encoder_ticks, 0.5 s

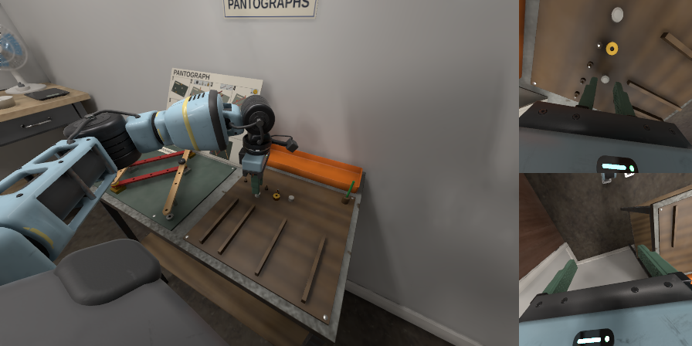R joints 154 48 -88 120 -59 101 -104, 384 -198 228, 0 0 -100, 0 100 0, 110. L joints 118 50 -82 98 -91 96 -21, 538 280 42, -1 0 -100, -93 -36 1, 30. Torso joints 328. Base. Head 34 39. Camera 210 48 414, 64 44 -63, 56 -83 0
3797,2598,1050,3417,1382,3196,860,110,3393,2617,1118,3167,1009,3137,1808,30,328,0,0,2048,2439,2492

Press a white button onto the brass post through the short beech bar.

3797,2598,1050,3418,1382,3196,860,110,3365,2618,1109,3165,986,3109,1805,30,328,0,0,2048,2439,2492
